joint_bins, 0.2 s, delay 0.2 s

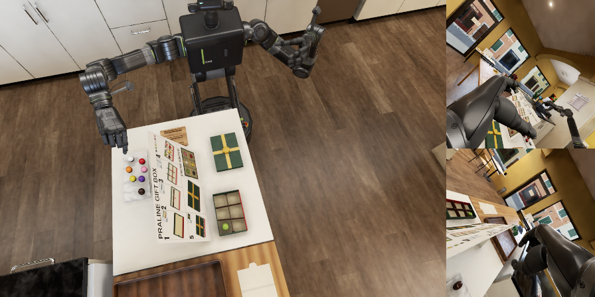R joints 123 63 -78 79 85 -65 -14, 608 -421 1203, 48 -17 -86, 82 44 37, 18, tips 15 23 125, 15 70 126, 7 43 74, -10 41 66, -22 40 59. L joints 36 45 30 133 98 -61 80, 358 225 1232, 9 -99 5, -96 -10 -25, 96, tips 15 12 123, 21 -106 124, 4 -106 125, -13 -107 122, -28 -104 102. Torso joints 206. Base. Camera 1045 -145 1940, -43 6 -90, 22 97 -4

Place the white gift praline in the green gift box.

113 134 130 128 144 134 93 60 128 127 128 128 129 128 128 128 128 128 128 128 128 128 128 128 128 128 128 128 128 128 255 128 128 128 128 128 128 128 128 128 128 128 128 128 128 128 128 128 128 128
